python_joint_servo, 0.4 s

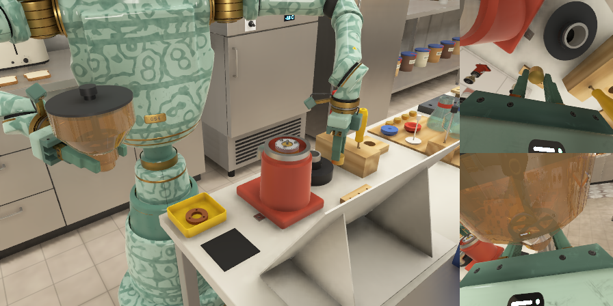R joints 89 56 -112 120 133 28 112, 517 -104 1080, 69 70 -18, 71 -70 0, 52. L joints 95 81 -118 107 102 -73 93, 368 447 908, 2 -1 -100, -70 72 -2, 31. Torso joints 382. Base. Camera 1086 -38 1374, -85 22 -49, 27 96 -3
right.servo_j([1.547, 0.976, -1.948, 2.092, 2.315, 0.490, 1.949])
right.gripper.move(0.052)
left.servo_j([1.661, 1.417, -2.060, 1.876, 1.772, -1.278, 1.622])
left.gripper.move(0.031)
torso.move(0.382)
base.move(0.000, 0.000, 0.000)

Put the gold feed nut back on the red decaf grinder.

right.gripper.move(0.041)
left.servo_j([1.818, 1.467, -1.933, 2.029, 1.983, -1.633, 2.184])
left.gripper.move(0.021)
